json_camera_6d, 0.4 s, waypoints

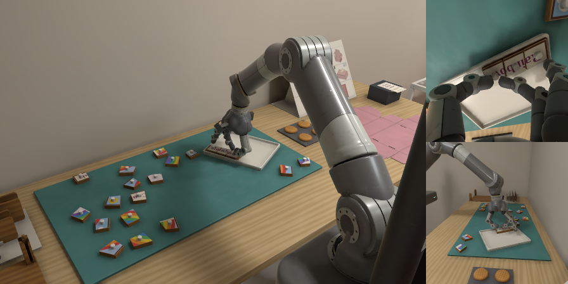R 80 31 1446, -7 80 59, -55 -53 65, 8, tips 0 -18 158, 30 95 176, 0 13 161, -30 94 176. Base. Camera 806, 0 -86 -51
{"arm": {"position": [0.080, 0.031, 1.446], "rotation": [-0.835, 0.277, -0.476, -0.546, -0.531, 0.648], "gripper": 0.008, "thumb": [0.000, -0.018, 0.158], "index": [0.030, 0.095, 0.176], "middle": [0.000, 0.013, 0.161], "ring": [-0.030, 0.094, 0.176]}, "base": [0.000, 0.000, 0.000]}

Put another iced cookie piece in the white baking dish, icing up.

{"arm": {"position": [0.056, 0.016, 1.416], "rotation": [-0.922, 0.189, -0.339, -0.385, -0.560, 0.734], "gripper": 0.021, "thumb": [0.000, -0.023, 0.158], "index": [0.030, 0.119, 0.162], "middle": [0.000, 0.021, 0.160], "ring": [-0.030, 0.119, 0.162]}, "base": [0.000, 0.000, 0.000]}
